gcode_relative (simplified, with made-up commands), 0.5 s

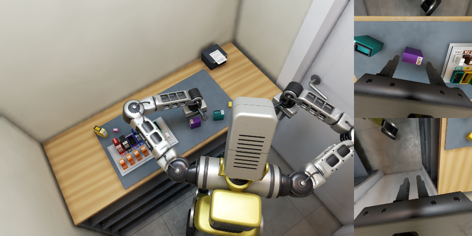R 410 -200 185, 0 0 -100, 70 72 0, 20. L 394 202 102, 0 0 -100, -47 88 0, 70. Base. Camera -249 120 1301, 46 13 -88, 15 -99 -6

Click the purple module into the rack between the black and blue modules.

T2 G91 G1 X0.8 Y-0.9 Z-17.7 A0.4 B0.3 C-1.0 S70.0
